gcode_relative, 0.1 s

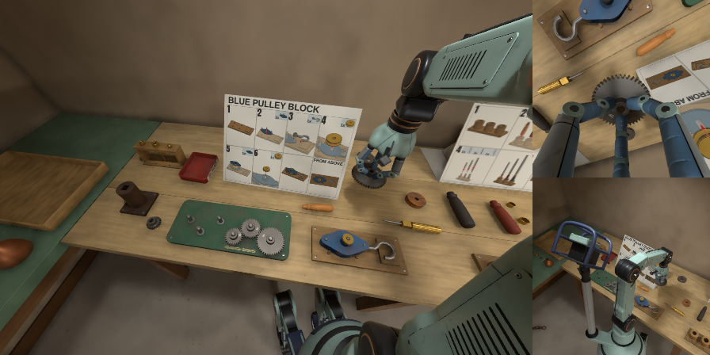R 346 -158 165, 0 -1 -100, 97 25 0, 18, tips 0 -17 145, 15 8 145, -15 9 145. Base. Camera 66 196 557, 62 -12 -78, -19 -98 0

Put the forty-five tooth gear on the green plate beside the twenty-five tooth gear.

G91 G1 X-1.0 Y24.5 Z-0.7 A-0.4 B0.3 C0.4 S3.7
